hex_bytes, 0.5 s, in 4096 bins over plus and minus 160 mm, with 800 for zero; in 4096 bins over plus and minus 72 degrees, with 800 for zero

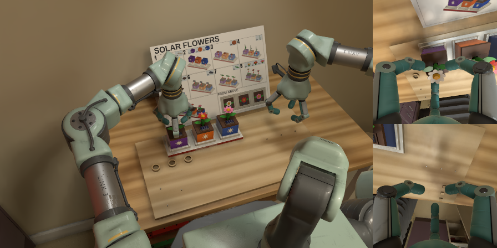R 294 699 700, 0 100 0, 100 0 -5, 44, tips 0 -30 132, 26 15 133, -26 15 132. L -58 742 694, 1 100 4, 81 -3 58, 43, tips 0 30 132, 26 -15 133, -26 -14 132. Base. Camera 847, -2 73 69, 100 3 0

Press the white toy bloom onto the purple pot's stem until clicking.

800800800800800800B088008008008008008008008008007F9812806800800800B15800800800800800800800800800800800800
